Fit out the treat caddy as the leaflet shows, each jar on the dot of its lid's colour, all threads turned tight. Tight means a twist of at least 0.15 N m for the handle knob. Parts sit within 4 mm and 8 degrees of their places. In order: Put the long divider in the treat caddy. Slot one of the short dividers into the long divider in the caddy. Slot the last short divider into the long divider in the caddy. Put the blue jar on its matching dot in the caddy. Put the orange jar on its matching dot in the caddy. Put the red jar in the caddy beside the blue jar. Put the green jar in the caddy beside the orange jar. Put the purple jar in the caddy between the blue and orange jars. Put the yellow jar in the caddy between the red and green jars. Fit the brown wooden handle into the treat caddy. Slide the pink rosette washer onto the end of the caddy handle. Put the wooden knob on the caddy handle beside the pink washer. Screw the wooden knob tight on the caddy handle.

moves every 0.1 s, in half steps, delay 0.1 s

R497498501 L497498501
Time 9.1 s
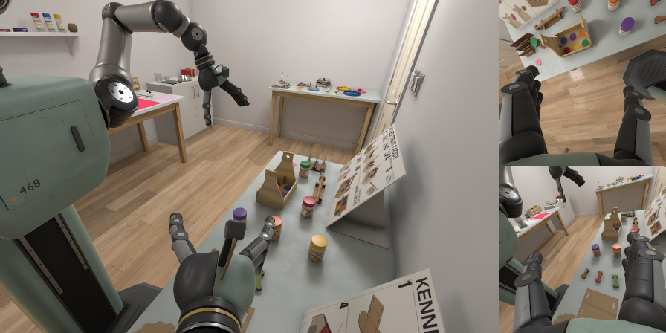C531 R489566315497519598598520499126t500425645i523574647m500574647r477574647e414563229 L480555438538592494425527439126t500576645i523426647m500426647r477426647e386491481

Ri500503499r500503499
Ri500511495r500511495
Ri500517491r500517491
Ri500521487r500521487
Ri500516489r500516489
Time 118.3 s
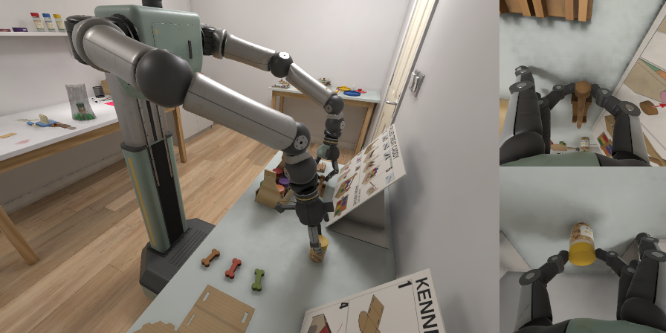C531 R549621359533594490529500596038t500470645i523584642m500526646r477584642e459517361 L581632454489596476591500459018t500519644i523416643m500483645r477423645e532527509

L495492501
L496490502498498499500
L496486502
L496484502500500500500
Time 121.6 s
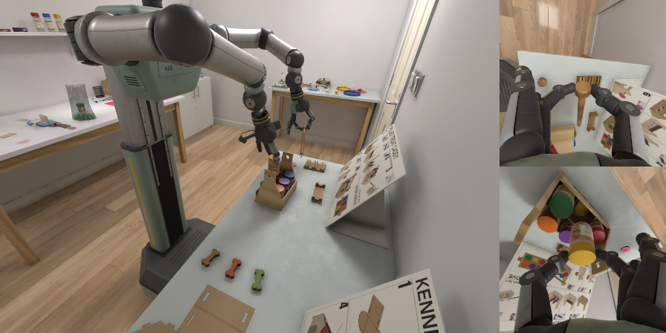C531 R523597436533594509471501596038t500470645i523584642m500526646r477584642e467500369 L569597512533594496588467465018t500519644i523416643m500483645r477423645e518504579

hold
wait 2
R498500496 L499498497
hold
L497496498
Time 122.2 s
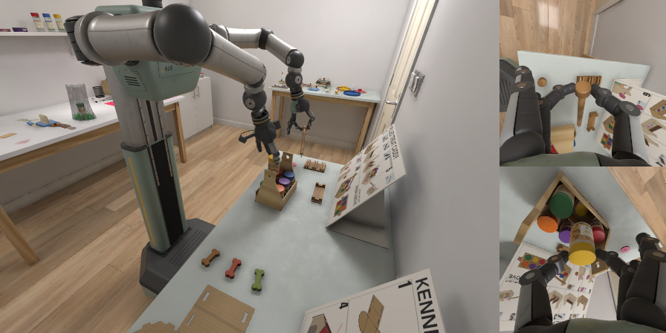C531 R523597436533594509471501596038t500470645i523584642m500526646r477584642e467500369 L569597512533594496588467465018t500519644i523416643m500483645r477423645e518504579

hold
hold
R495518501
R495538501502502501500
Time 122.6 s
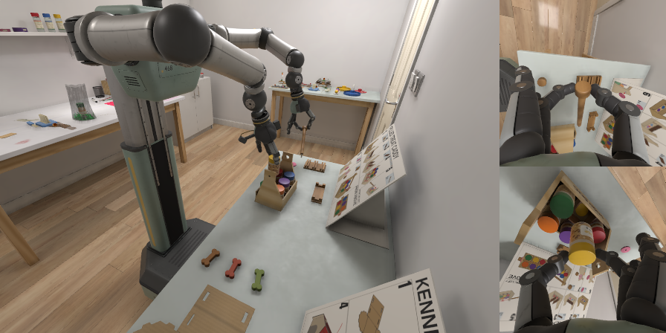C531 R523598436533594509471501596038t500470645i523584642m500526646r477584642e467500369 L569597512533594496588467465018t500519644i523416643m500483645r477423645e518504579

R496554500
R497562498
R496566500
R496562500e503538507
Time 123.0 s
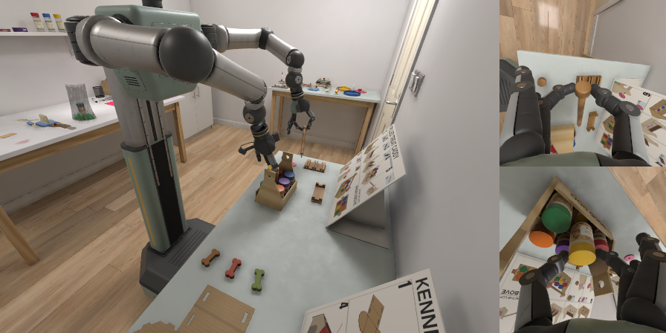C531 R523611436532594510472500596038t500470645i523584642m500526646r477584642e468508370 L569597512533594496588467465018t500519644i523416643m500483645r477423645e518504579

R496546500e503526507
R497528498e501518503
R496512500e501510503
hold
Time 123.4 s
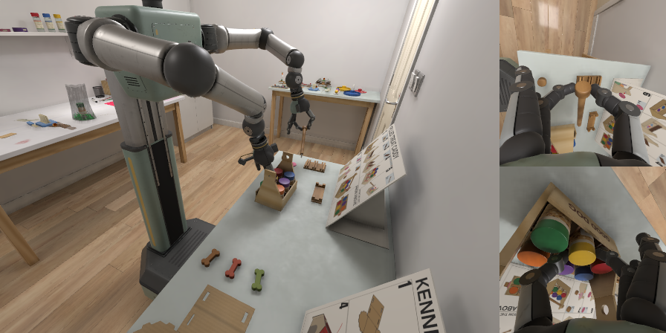C531 R522620436532594510472500596038t500470645i523584642m500526646r477584642e468515371 L569597512533594496588467465018t500519644i523416643m500483645r477423645e518504579

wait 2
R498500499t500502500m500495499
Rt500499500m500499500
Rm500501500
R498498499t500499500
R498494499t500499500m500501500
R498490499t500499500m500501500
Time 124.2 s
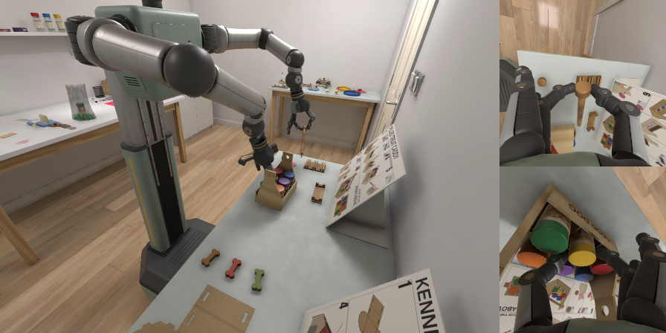C531 R522620436532594510472500596041t500469645i523584642m500527647r477584642e468515371 L569597512533594496588467465018t500519644i523416643m500483645r477423645e518504579

R496488500t500495500i500501499m500505500r500501499
R496480500i500509495m500506500r500509494
R496460500t500497500i500511494r500512493
R497436498500498500500i500514491r500511493
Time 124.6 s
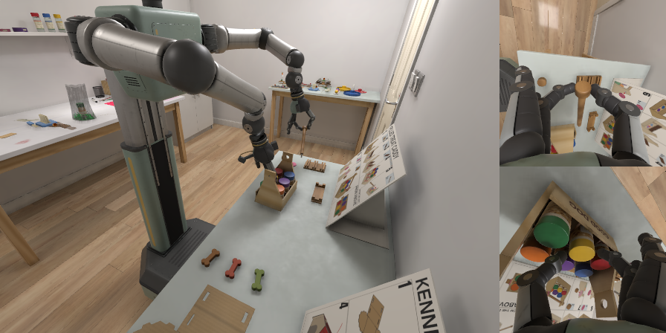C531 R522615436532594510472500596050t500465645i523591638m500533647r477592637e468512370 L569597512533594496588467465018t500519644i523416643m500483645r477423645e518504579

R497416486497488498500i500510493r500509493
R492410471494478499500i500507494r500506495e479430473
R483416447491472499500r500505496e462426458
R473426425491468499500i500501499
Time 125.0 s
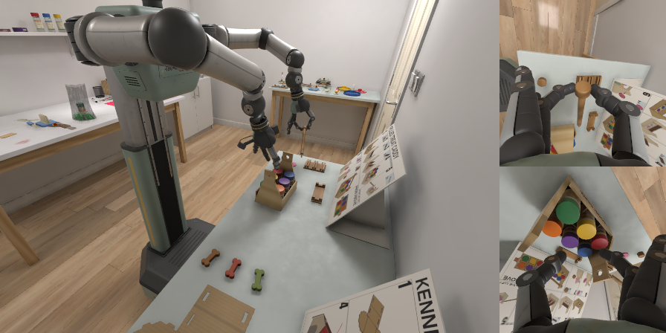C531 R521599432532594511461503592051t500465645i523600631m500533647r477600631e465502366 L569597512533594496588467465018t500519644i523416643m500483645r477423645e518504579

R465442408493468500500r500501499
R460456401493472500500i500503498r500501499
R458464397493472500500i500504496
R456468396494474499500i500503497e406478443
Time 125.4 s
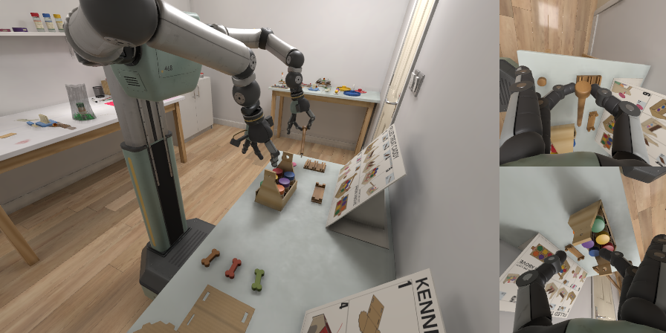C531 R514587411530595512441509580051t500465645i523600631m500533647r477602629e450491352 L569596512533594496588467465018t500519644i523416643m500483645r477423645e518504579

R456470396492474498500i500502498e405480451
R456472396490474496500e404488458
R456474396490474496500e404492465
R456474396491474495500
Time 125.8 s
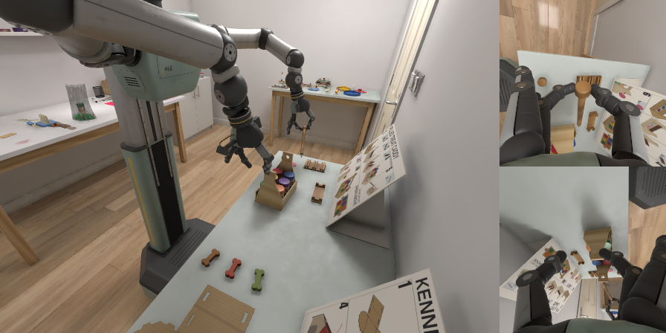C531 R505581388530595512426515566051t500465645i523602629m500533647r477603629e428487341 L569597512533594496588467465018t500519644i523416643m500483645r477423645e518504579

R457476394491476495500 L498498499
R458478397489476495500
R463482419490480496500
R474484442493486496500
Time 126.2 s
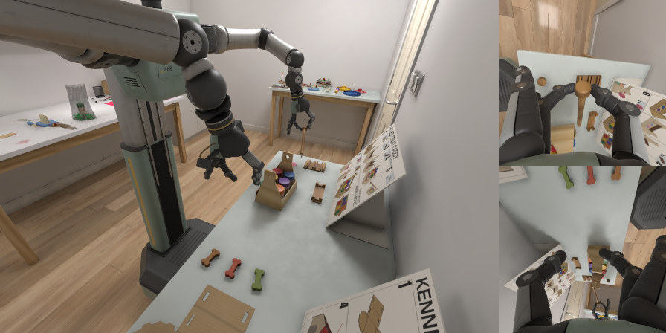C531 R496575366532594512416522550051t500465645i523602629m500533647r477603629e406489335 L569596512533594496588467465018t500519644i523416643m500483645r477423645e518504579

R487492471
R495496492498498499500
hold
hold
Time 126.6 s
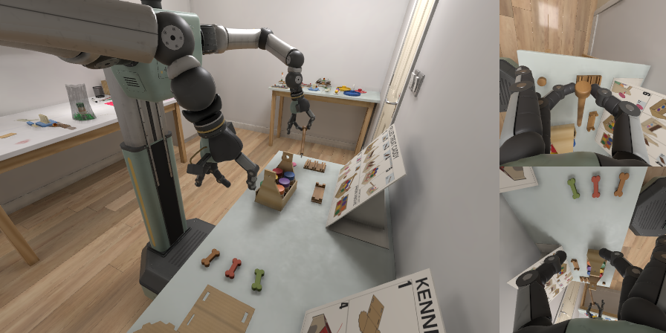C531 R493574360533594511414524545051t500465645i523602629m500533647r477603629e399490335 L569596512533594496588467465018t500519644i523416643m500483645r477423645e518504579

hold
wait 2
R499498502
hold
hold
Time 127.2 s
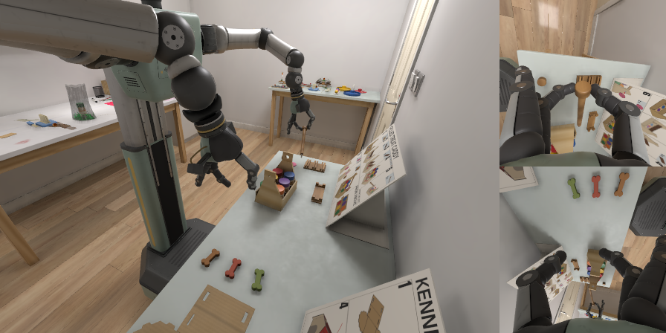C531 R493574360532594511414524545051t500465645i523602629m500533647r477603629e399490335 L569596512533594496588467465018t500519644i523416643m500483645r477423645e518504579

hold
B502503503
B508512513
B515525527
B522537540
